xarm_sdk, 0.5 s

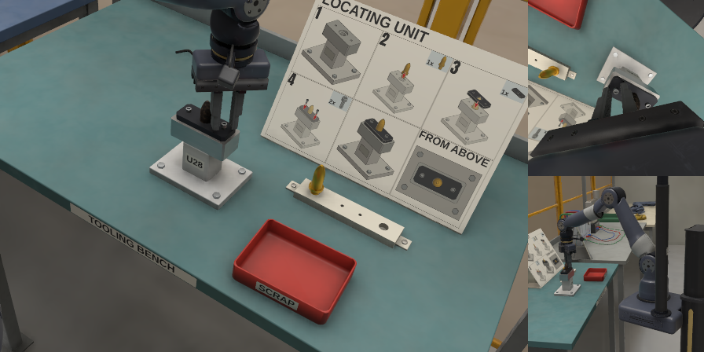R 571 39 142, 0 0 -100, -94 33 0, 19. Base. Camera 127 -593 723, 49 56 -67, 82 -56 13
arm.set_servo_cartesian([570.5, 38.5, 142.1, 179.8, -0.1, -109.4])
arm.set_gripper_position(150)
base.move(0.0, 0.0, 0.0)

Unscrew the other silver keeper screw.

arm.set_servo_cartesian([571.0, 39.8, 165.1, 179.8, -0.3, -153.8])
